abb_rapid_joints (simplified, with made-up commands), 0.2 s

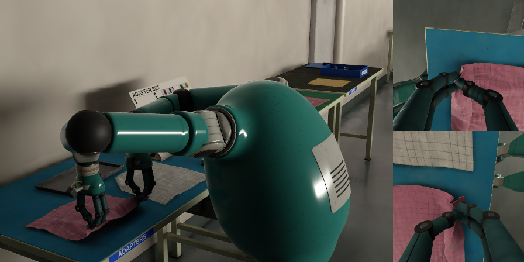R joints 105 15 -73 95 84 -91 -81, 354 128 858, -2 0 -100, -100 -4 2, 0, tips 0 -4 142, 12 4 145, -12 5 145. L joints 81 104 -73 132 -88 71 51, 350 350 860, -2 0 -100, 100 3 -2, 0, tips 0 4 142, 12 -7 145, -12 -6 145. Torso joints 425. Base. Camera -561 1276 1481, 50 -82 -28, -85 -52 -2
T_ROB_R: MoveAbsJ [104.6,15.1,-73.3,94.6,83.7,-91.0,-81.5], v10, fine, tool0;
T_ROB_R: g_MoveTo 0.0;
T_ROB_R: Set_thumb [0.0,-3.8,142.1];
T_ROB_R: Set_index [11.5,3.9,144.5];
T_ROB_R: Set_middle [-11.5,4.9,145.1];
T_ROB_L: MoveAbsJ [81.3,103.6,-73.0,132.0,-88.0,70.6,50.8], v10, fine, tool0;
T_ROB_L: g_MoveTo 0.0;
T_ROB_L: Set_thumb [0.0,3.7,141.9];
T_ROB_L: Set_index [11.5,-6.5,145.2];
T_ROB_L: Set_middle [-11.5,-6.0,145.1];
Set_torso [424.7];
Set_base [0.0,0.0,0.0];

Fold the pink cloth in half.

T_ROB_R: MoveAbsJ [105.7,15.5,-72.0,95.5,85.1,-92.3,-80.8], v80, fine, tool0;
T_ROB_R: Set_thumb [0.0,11.6,133.2];
T_ROB_R: Set_index [11.5,-9.2,137.9];
T_ROB_R: Set_middle [-11.5,-9.9,137.8];
T_ROB_L: MoveAbsJ [82.4,105.1,-71.6,132.9,-85.8,72.1,50.3], v80, fine, tool0;
T_ROB_L: Set_thumb [0.0,-11.2,133.5];
T_ROB_L: Set_index [11.5,8.3,137.9];
T_ROB_L: Set_middle [-11.5,8.8,137.9];
Set_base [0.1,-0.2,0.0];
